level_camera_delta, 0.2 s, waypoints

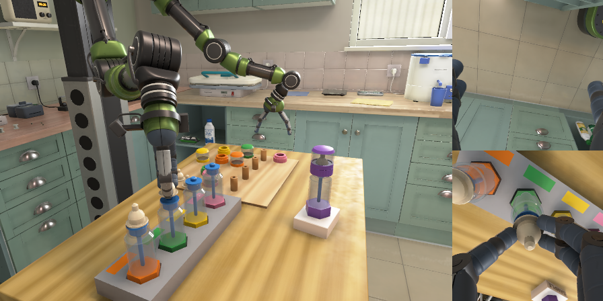R -114 240 497, -1 100 4, -18 -4 98, 19, tips 0 -19 145, 12 18 147, -12 18 147. L 203 367 1299, 0 100 0, -96 0 26, 126, tips 0 75 145, 12 -74 147, -12 -74 147. Base. Camera 1262, -1 33 94, 100 2 0

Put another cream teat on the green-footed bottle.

R500512500500500501486t500507498i500493498m500492497 L500500501500500500500 B499500500
